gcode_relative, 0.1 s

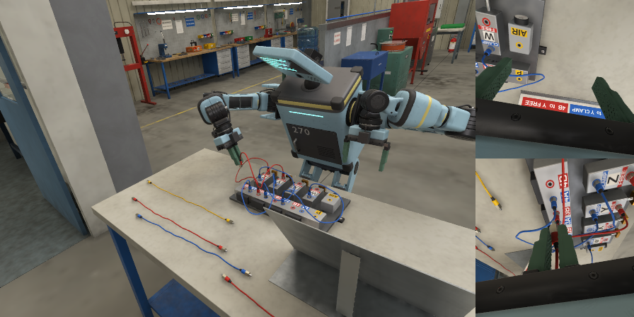R 548 -76 181, -3 42 -91, -100 -6 0, 11. L 372 335 207, 19 0 -98, 0 100 0, 110. Base. Camera 1247 605 686, -64 -62 -45, -66 74 -10

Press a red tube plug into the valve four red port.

T1 G91 G1 X-0.4 Y0.3 Z-14.1 A0.6 B-0.3 C-0.8 S0.4
